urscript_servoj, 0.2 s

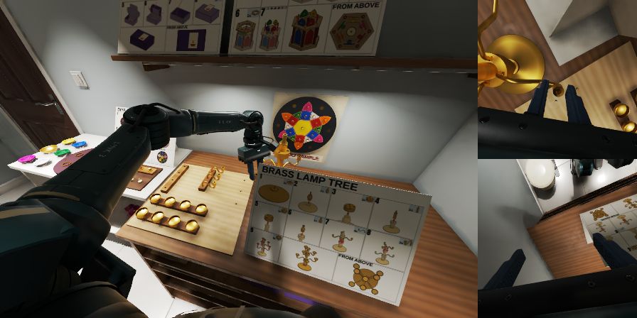R joints 157 70 -125 100 -64 115 -151, 349 -400 416, -1 0 -100, 0 100 0, 110. L joints 95 30 -105 66 -68 80 -91, 556 173 155, -13 -19 -97, -83 56 0, 28. Torso joints 410. Base. Head 25 35. Camera 109 37 555, 74 35 -57, 42 -91 0
servoj([2.7344, 1.2250, -2.1810, 1.7512, -1.1183, 2.0150, -2.6308]) # right
rq_move(0) # right
servoj([1.6602, 0.5182, -1.8334, 1.1549, -1.1787, 1.4042, -1.5875]) # left
rq_move(190) # left
set_torso([0.410])
set_base([0.000, 0.000, 0.0000])
set_head([0.4365, 0.6122])

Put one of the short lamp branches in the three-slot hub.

servoj([1.6662, 0.5184, -1.8311, 1.1514, -1.1760, 1.4126, -1.5895]) # left
set_base([0.000, 0.000, -0.0002])
set_head([0.4345, 0.6117])
